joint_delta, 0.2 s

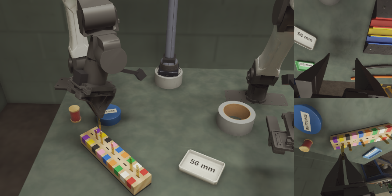R joints 32 6 101 66 111 70, 343 -152 110, 30 -24 -92, 64 76 2, 8. L joints 1 26 74 81 88 -2, 399 294 116, -1 -3 -100, 5 100 -3, 75. Camera 906 45 583, -80 -11 -59, -14 99 0

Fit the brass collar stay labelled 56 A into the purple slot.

R474475542483498474495
